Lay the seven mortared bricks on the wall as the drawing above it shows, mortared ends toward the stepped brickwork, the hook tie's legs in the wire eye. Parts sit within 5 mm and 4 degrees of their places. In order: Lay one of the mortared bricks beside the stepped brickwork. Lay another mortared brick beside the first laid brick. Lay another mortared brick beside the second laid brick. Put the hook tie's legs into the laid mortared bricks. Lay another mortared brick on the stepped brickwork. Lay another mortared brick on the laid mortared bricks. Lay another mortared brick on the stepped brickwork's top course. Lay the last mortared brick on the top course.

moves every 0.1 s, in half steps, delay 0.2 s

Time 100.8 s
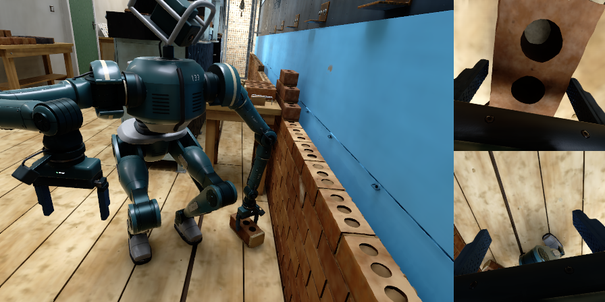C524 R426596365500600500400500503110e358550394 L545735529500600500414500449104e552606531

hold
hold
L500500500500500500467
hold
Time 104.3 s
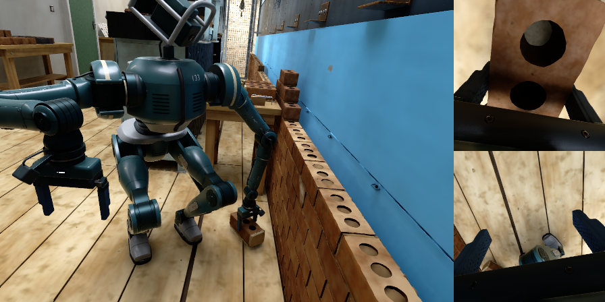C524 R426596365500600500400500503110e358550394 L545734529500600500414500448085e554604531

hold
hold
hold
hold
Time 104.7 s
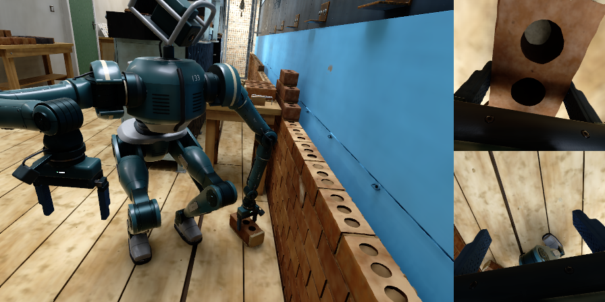C524 R426596365500600500400500503110e358550394 L544733529500600500414500448085e554604531

hold
L502496501500500500511
L500502500
L501514498
L498526499
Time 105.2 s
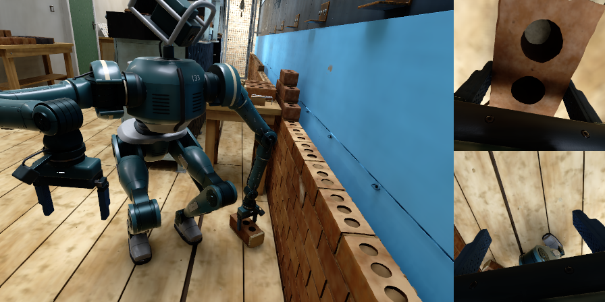C524 R426596365500600500400500503110e358550394 L545733529500600500414500448093e554604531

L496530498
L498534499
L500530500
L500522500
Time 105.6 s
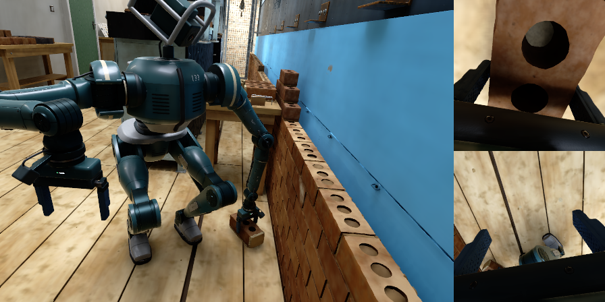C524 R426596365500600500400500503110e358550394 L545738529500600500414500448096e548610529

L500512500
hold
hold
L500498500500500500474
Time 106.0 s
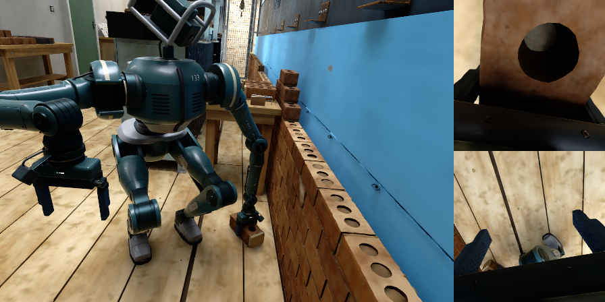C524 R426596365500600500400500503110e358550394 L545743529500600500414500449096e543613528

hold
L500500500
hold
hold
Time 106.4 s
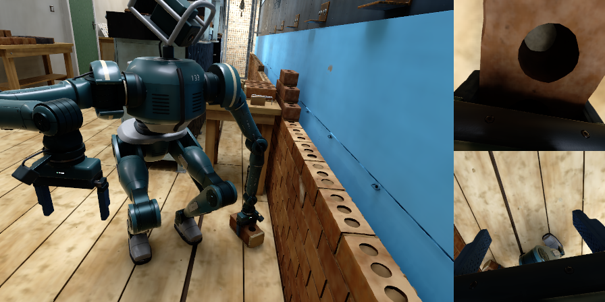C524 R426596365500600500400500503110e358550394 L545742529500600500414499449085e544613528

hold
L504496500505500493500
L507492503508500486500
R500500500 L514486508511500479500
L522482516516500472500
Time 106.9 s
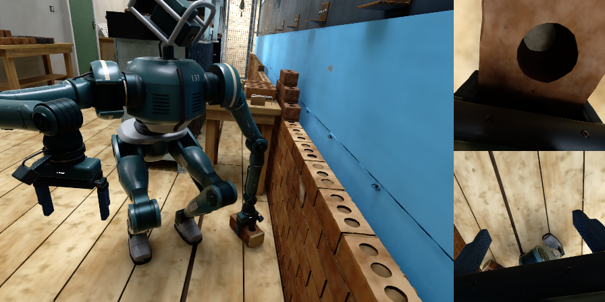C524 R426596365500600500400500503110e358550394 L545742529502600501414502449085e545612527

L532476528518500466500
L537472535519500465500e510492491
L529464534519500471500
L522458526514500476500
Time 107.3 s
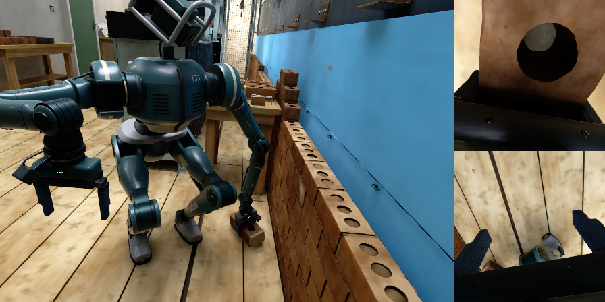C524 R426596365500600500400500503110e358550394 L548740533520597512417523449085e546612525

L521448528514500478500
L520446524510500482500
L511436515507500488500
L509440510
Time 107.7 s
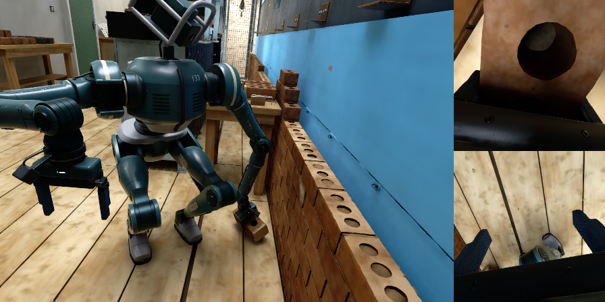C524 R426596365500600500400500503110e358550394 L553733539536591522422542453085e550609526

L504456506502500496500
L505470504e513492499
Le507498494
L500486500
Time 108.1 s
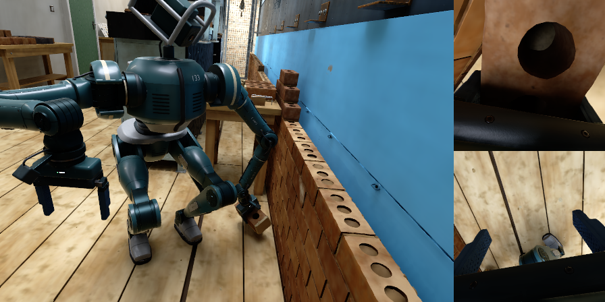C524 R426596365500600500400500503110e358550394 L554724541540589524424546454085e555604528

hold
hold
hold
hold
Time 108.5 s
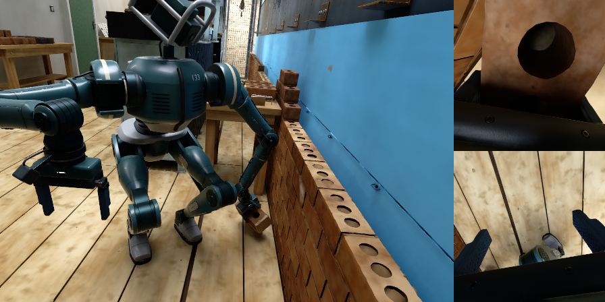C524 R426596365500600500400500503110e358550394 L554723541540589524424546454085e556603528

L500488500
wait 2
R500498500 L500486500
R500490500e500492500 L500478500e507484505
R498480499e500478500 L500466500e507472505
R498470499e500466500 L500454500e506460502
R498458499e500458500 L498446499e507452503
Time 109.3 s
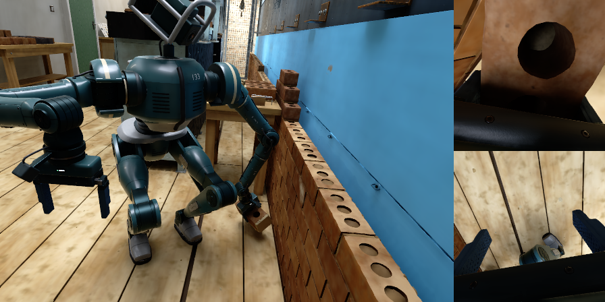C524 R426593365500600500400500503110e358547394 L555721541540589524424546454085e556601528

R500450500e501456498 L498438499e513446505
R500452500e501460498 L498438499e513446505
R498458499e500460500 L500444500e507450503
R498460499e500458500 L500448500e504454502
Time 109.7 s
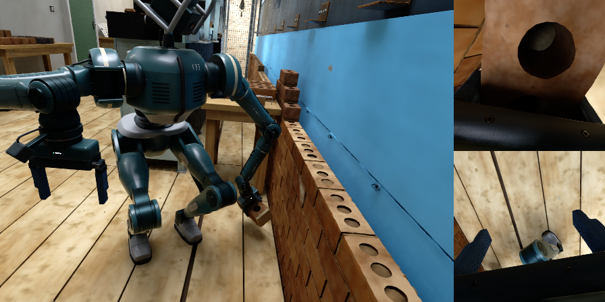C524 R426583365500600500400500503110e358539394 L554710541540589524424546454085e557591529

R500458500e500458500 L498448499e504454502
R500458500e500458500 L498446499e506452502
R498462499e500458500 L500448500e506454502
R498462499e500460500 L500448500e506454502
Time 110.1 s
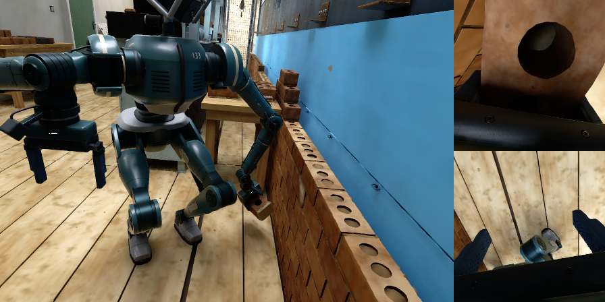C524 R426574365500600500400500503110e358529394 L554701541540589524424546454085e557582529

R498460499e500460500 L500446500e506452502
R498458499e500458500 L498446499e506452502
R500460500e500458500 L498446499e506452502
R500462500e500458500 L498448499e504454502
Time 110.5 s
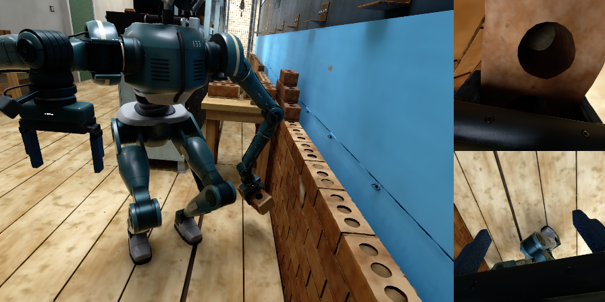C524 R426565365500600500400500503110e358520394 L555692541540589524424546454085e557573529

R498460499e500458500 L498448499e504454502
R498458499e500458500 L498448499e506452502
R498460499e500458500 L498446499e506452502
R498462499e500458500 L500448500e504452502
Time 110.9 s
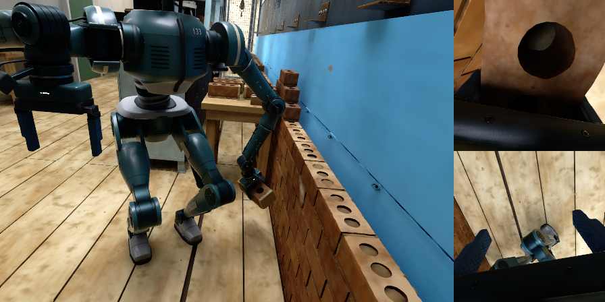C524 R426556365500600500400500503110e358511394 L554684541540589524424546454085e557564529

R498468499e500458500 L498454499e501458498
R498476499e500466500 L498464499e499466497
R498488499e500482500 L498476499e493488495
Le496498498
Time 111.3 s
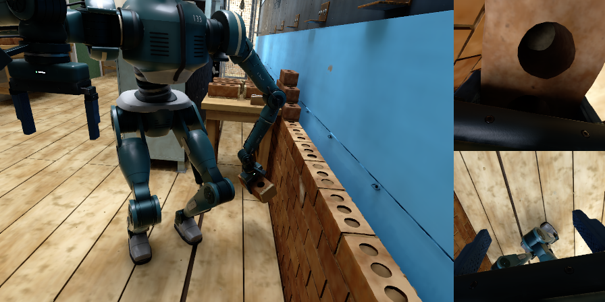C524 R426549365500600500400500503110e358503394 L555676541540589524424546454085e556557528

hold
L499484497
hold
hold
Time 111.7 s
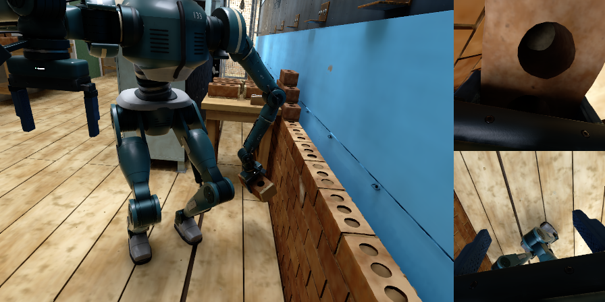C524 R426548365500600500400500503110e358502394 L555676541540589524424546454085e556556528

L496474498501494498500
L493452495501488498500
L492428492501480498500
L489412491501476498500
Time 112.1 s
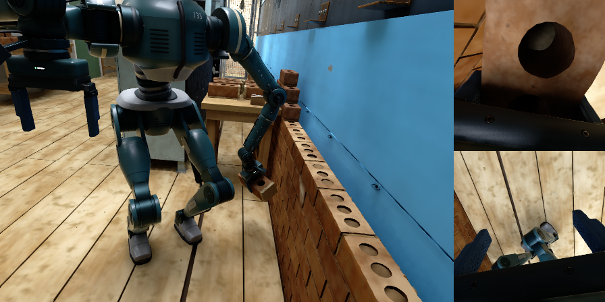C524 R426548365500600500400500503110e358502394 L554672541539588526426547451085e558554529

L488398488503470499500
L485382483503466499500e543426522
L488374478502462496500
L489372474501462498500
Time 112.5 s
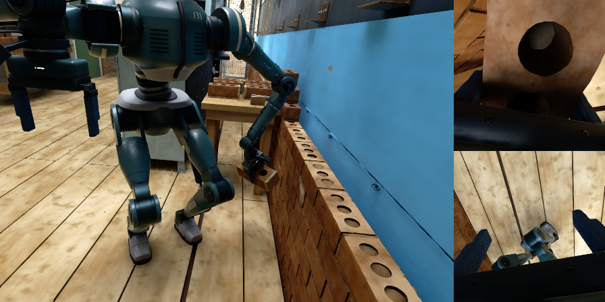C524 R426548365500600500400500503110e358502394 L551653538532588534439547436085e568540534

L493376469501464498500
L496378464502468496500
L496380457501470498500
L499382454501470498500
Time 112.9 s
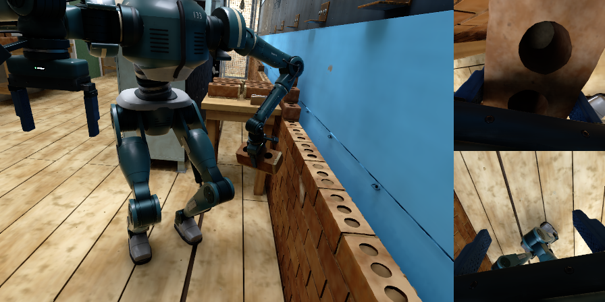C524 R426548365500600500400500503110e358502394 L550628531522588542459547422085e573523541

L503384451501470498500
L504386448501470498500
L509388443501470498500
L513390436501470498500
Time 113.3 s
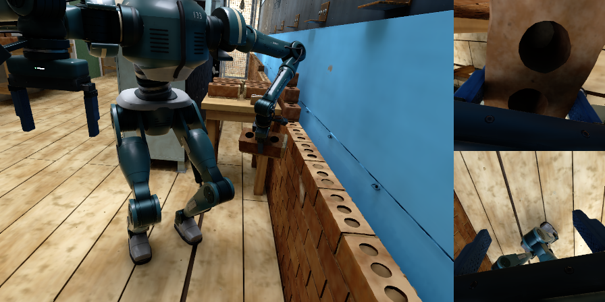C524 R426548365500600500400500503110e358502394 L550605521512588546478547415085e573511547

L522396431502468496500
L527402425502468496500
L534410419499468497500
L540418415498466499500
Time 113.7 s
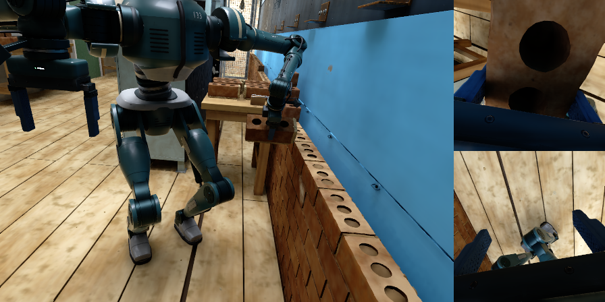C524 R426548365500600500400500503110e358502394 L554584506501588547500547412085e574507546

L544426410499466497500e520504452
L546430409499466497500e520504441
L548434410499468497500e518506436
L547436413498468499500e515508439
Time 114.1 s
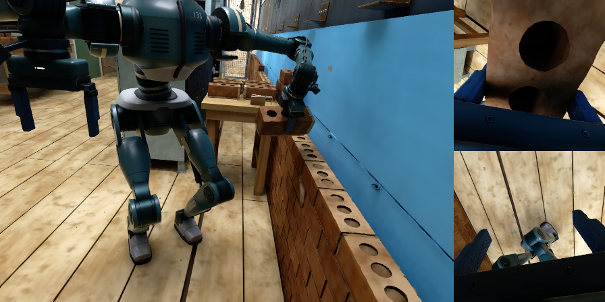C524 R426548365500600500400500503110e358502394 L563570488489589544523545414085e578508536

L541442422499472497500e512504440
L536450435499476497500e509498447
L528458449501482498500e506498455
L520466463500486500500e504492469
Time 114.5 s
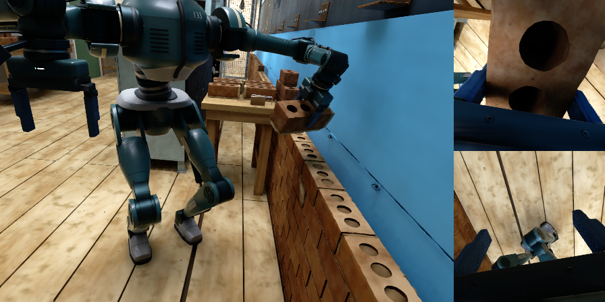C524 R426549365500600500400500503110e358502394 L573561471480590539542544420085e580509524

L510474476e502490484
Le501494492
hold
hold
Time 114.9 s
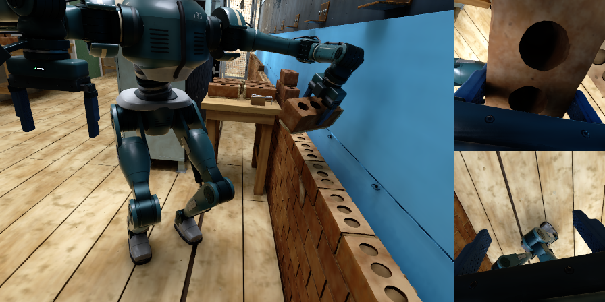C524 R426548365500600500400500503110e358502394 L576558466478590538546544423085e581508519

L501486498
L501486498502498501500
B500500501
L498486499502500501500 B500500509
B499501522
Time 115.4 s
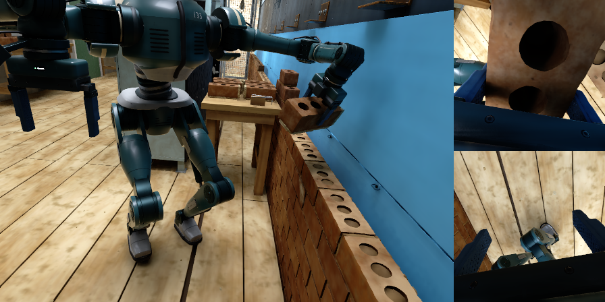C524 R426548365500600500400500503110e358502394 L576558466477590538547544423085e581508519

L500486500 B498501536
B497501549
B496501560
B496501567
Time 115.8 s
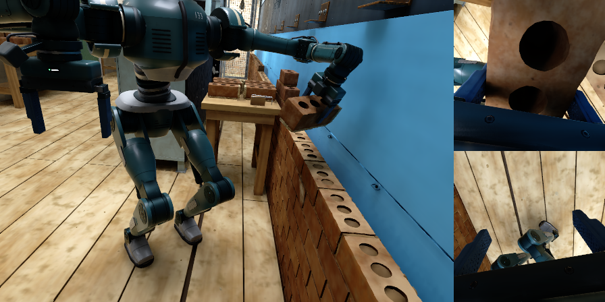C524 R437548364500600500400500495110e368502386 L577558477475590536552544427085e577508533

B496501572
L499484497 B496501573
B495501572
B496501567
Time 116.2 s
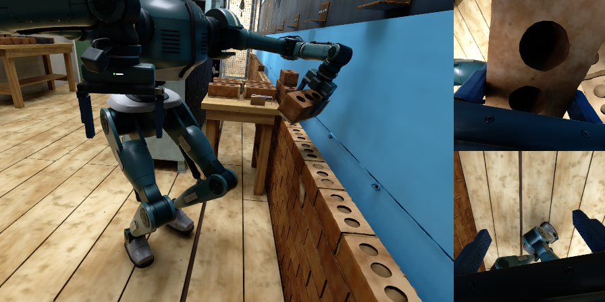C524 R463549366500600500403500475110e392502373 L578558505468590530566544440085e566508561

B496500559
B497500549
R498500499 B498500537
B499501523
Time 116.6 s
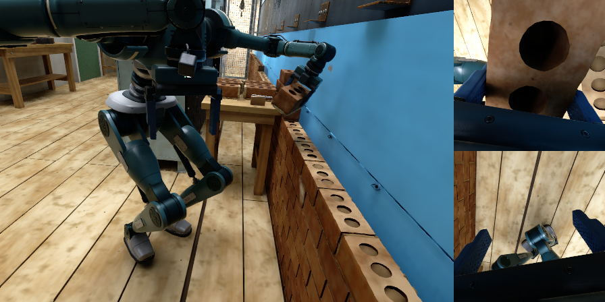C524 R487548373500600500410500457110e414502367 L573558532463590523577544453085e551508583

B500501510
B504503510
B509506522
B515511539
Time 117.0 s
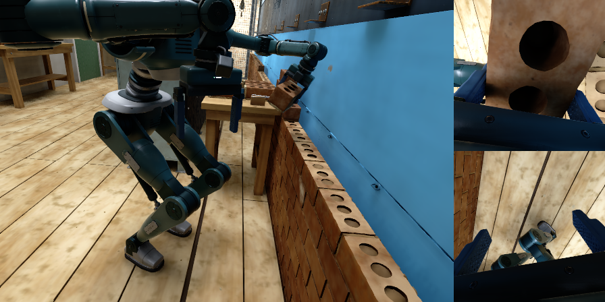C524 R494548376500600500413500451110e422502366 L570558540461590521579544458085e547508588

B519516554
B523519564
B525521569
B526522571
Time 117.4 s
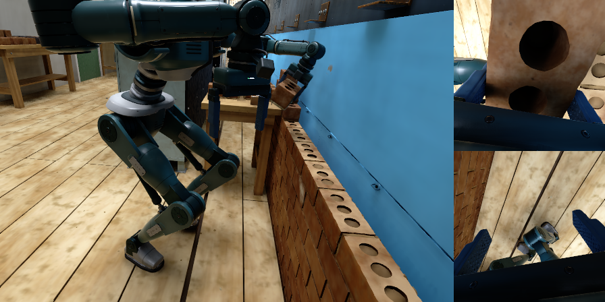C524 R518549385500600500420500441110e451502366 L573558557459590516584544469085e543508605

B525521569
B522518563
B519515552
B515512540
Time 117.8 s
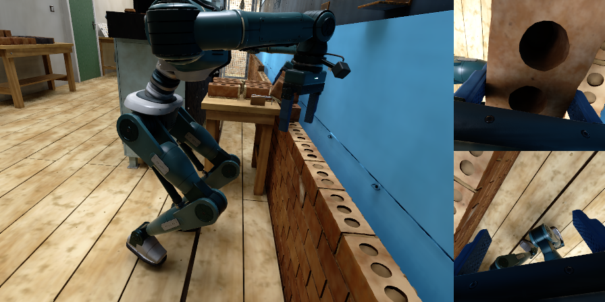C524 R554548406500600500434500425110e492502373 L572558586456590507589544487085e533508626

B509507525
hold
hold
hold
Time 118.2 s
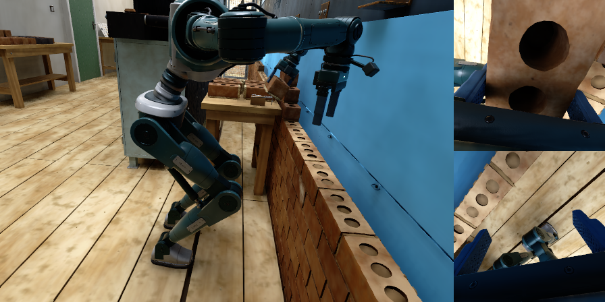C524 R571548420500600500442500419110e508502378 L569558600456590502590544496085e527508633

hold
L502486501
hold
hold
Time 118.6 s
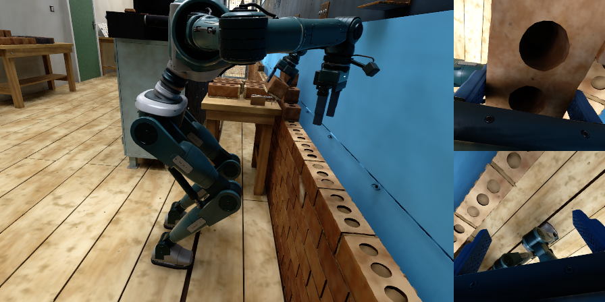C524 R570548419500600500442500419110e507502378 L569558599456590502590544496085e528508633

L502488496
L498492484
L493500469499500502500
L489506454
